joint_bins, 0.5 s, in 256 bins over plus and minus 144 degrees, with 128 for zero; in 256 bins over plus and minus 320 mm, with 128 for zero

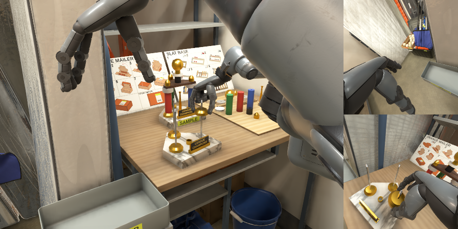R joints 46 62 -49 128 54 -64 68, 531 -54 150, -11 32 -94, 98 22 -4, 31, tips 17 12 123, 26 73 125, 6 45 64, -14 42 56. L joints 100 147 -60 124 -84 100 -132, 291 441 408, 0 -1 -100, -64 -77 1, 96, tips 17 13 122, 29 -106 123, 6 -107 125, -18 -107 121. Torso joints 604. Base. Camera -77 650 509, 68 -62 -38, -68 -73 -3

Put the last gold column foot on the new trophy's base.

122 125 122 124 118 134 128 41 128 128 128 128 128 128 128 128 128 128 128 128 128 128 128 128 128 128 128 255 128 128 128 128 128 128 128 128 128 128 128 128 129 128 128 128
